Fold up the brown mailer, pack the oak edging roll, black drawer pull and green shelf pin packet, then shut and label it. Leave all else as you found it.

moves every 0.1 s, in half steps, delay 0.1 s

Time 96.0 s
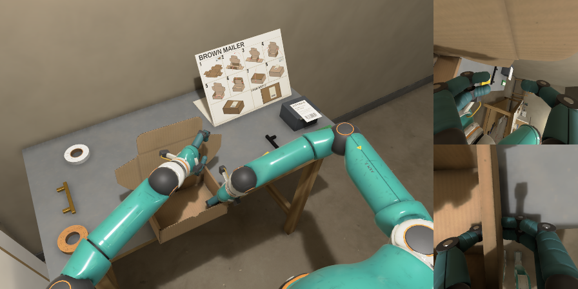C548 R505730396476592531587506550004t500479629i512500631m488500630e588657400 L491682410539535585517406530046t500532629i512469630m488469630e432666296

L537580525508500490500
L551554528508500494500
L543534523506500496500
L522530513
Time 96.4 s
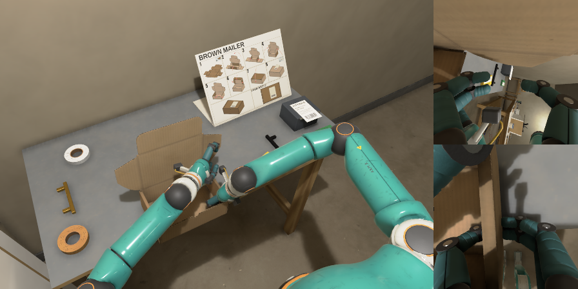C548 R505730396475592531587506550004t500479629i512500630m488500630e588657400 L500695416541528587512404526046t500532629i512469630m488469630e439683301

L506528504502498500500
L498526498
L494528496
L494530498
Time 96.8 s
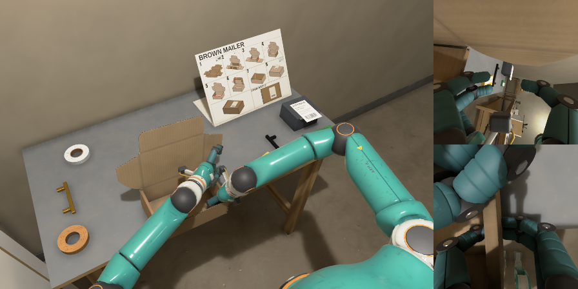C548 R505730396475592531587506549004t500479629i512500630m488500630e588657400 L501698416540527587512404525043t500532629i512470630m488474630e440687301

L494528500m500493501
Li500497501m500491501
Li500496501m500489502
Li500495501m500487502
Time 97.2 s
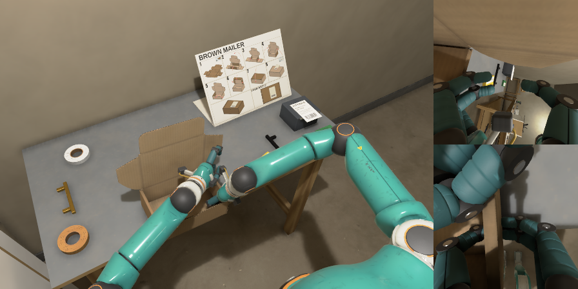C548 R505730396475592531587506549004t500479629i512500630m488500630e588657400 L501698416540528587512404526042t500532629i512471630m488475630e440686301

Lm500486502
R498498500 Li500494501m500485501
R498486500t500515493i500486489m500486488e504500498 L496512502m500485501e512526490
R498464502502500502500e510496494 L496490502504500500500m500485500e527534483
R496440504e514480488 L498464500506500500500i500496501m500486500e539528481
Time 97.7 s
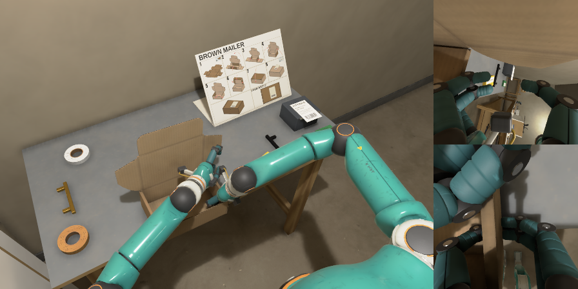C548 R505729396476592531587506550004t500479630i512499630m488500630e589658399 L500697416540529587512404526047t500532629i512467631m488469631e442688300

R496426506504500504500e514468484 L502446496506500500500i500501500e543512483
R496432504e511466482 L502454496m500492500e542498485
R496446504e509466480 L502470498i500503499m500494500e537486483
R498450504e511462476 L502480498m500495500e537480483
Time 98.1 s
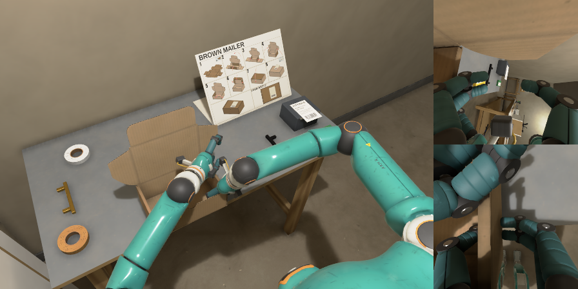C548 R504716396475591533586506550004t500478631i512499631m488499630e591650395 L500684416540527588514404523050t500532629i512467631m488464631e450685298

R500462502500500502500e509468472 L502492498m500496501e539480481
R500486500498500502500t500517490m500486489e507484472 L502516498498498496500m500497500e539488481
R498504498496500500500e504506484 L502534498496498496500m500497500e528510485
R498504500e502512496 L502534498m500498500e514520492
